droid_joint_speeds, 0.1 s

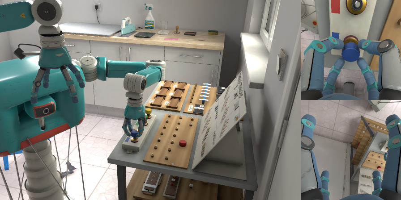R joints 142 42 -101 71 139 -99 -36, 438 -88 1156, 0 0 -100, 0 100 0, 126, tips 0 -73 123, 72 0 123, 0 72 123, -72 0 123. L joints 73 64 -54 120 -87 98 149, 405 234 868, -1 -1 -100, 21 98 -1, 36, tips 0 25 123, 24 0 123, 0 -25 123, -25 0 123. Torso joints 319. Base. Camera 1072 -431 1450, -60 68 -42, 75 67 2

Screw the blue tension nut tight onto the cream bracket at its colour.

[0.00, -0.01, 0.00, -0.01, 0.00, 0.00, 0.00, 0.00, 0.000, 0.000, 0.000, 0.000, 0.000, 0.000, 0.000, 0.000, 0.000, 0.000, 0.000, 0.000, -0.01, 0.01, 0.01, 0.00, 0.00, 0.00, 0.00, 0.71, 0.000, 0.000, 0.000, 0.000, 0.000, 0.000, 0.000, 0.000, 0.000, 0.000, 0.000, 0.000, 0.000, 0.000, 0.000, 0.00]
